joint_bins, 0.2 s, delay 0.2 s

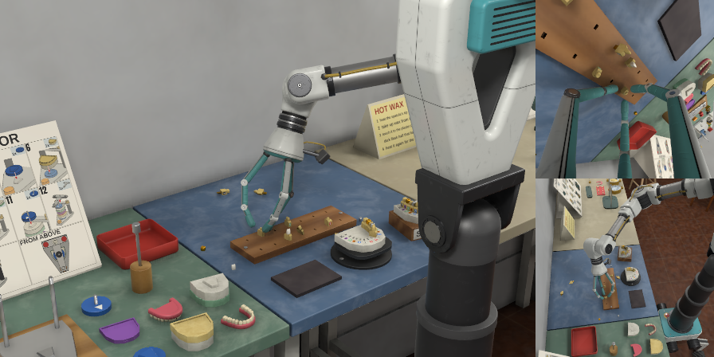R joints 58 31 -81 85 87 -64 -58, 550 -18 37, -13 45 -89, -22 86 46, 28, tips 0 -22 200, 17 10 199, -17 10 199. Torso joints 515. Base. Camera -753 879 869, 74 -52 -42, -58 -82 -1

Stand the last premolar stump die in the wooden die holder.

133 116 117 131 105 109 168 56 128 128 128 128 128 128 128 128 128 128 128 128 128
